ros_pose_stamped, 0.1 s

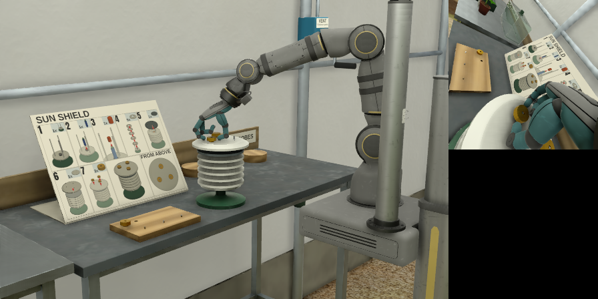R 429 251 1025, -1 -1 -100, 75 67 -1, 19, tips 14 17 91, 14 62 91, 5 36 62. Base. Camera -687 1350 1355, 68 -70 -22, -72 -70 0
pose: {position: {x: 0.4286, y: 0.2508, z: 1.0246}, orientation: {x: -0.409, y: -0.913, z: 0.004, w: 0.001}}
gripper: {position: 0.0193}
thumb: {thumb_x: 0.0138, thumb_y: 0.0171, thumb_z: 0.0907}
index: {index_x: 0.0136, index_y: 0.0617, index_z: 0.0914}
middle: {middle_x: 0.0054, middle_y: 0.0363, middle_z: 0.0618}
base: {forward: 0.0000, left: 0.0000, turn_left: 0.000}

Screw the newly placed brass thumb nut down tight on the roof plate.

pose: {position: {x: 0.4299, y: 0.2529, z: 1.0253}, orientation: {x: -0.173, y: -0.985, z: 0.002, w: 0.001}}
gripper: {position: 0.0174}
thumb: {thumb_x: 0.0144, thumb_y: 0.0197, thumb_z: 0.0907}
index: {index_x: 0.0140, index_y: 0.0593, index_z: 0.0914}
middle: {middle_x: 0.0054, middle_y: 0.0363, middle_z: 0.0619}
base: {forward: 0.0001, left: -0.0001, turn_left: 0.000}
